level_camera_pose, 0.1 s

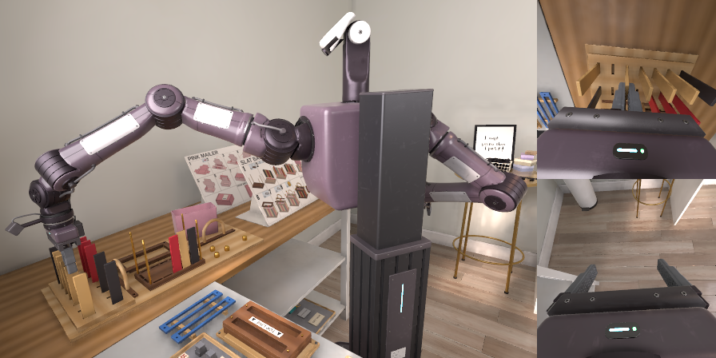R 608 547 1293, 40 73 55, 81 0 -59, 110. L -532 412 718, 0 100 0, -72 0 69, 5. Base. Camera 542, -2 27 96, 100 6 0
R652637573540573555581500441110 L367603429500600500428500569005 B500500500

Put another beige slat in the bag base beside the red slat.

L367602429500600500428500569000
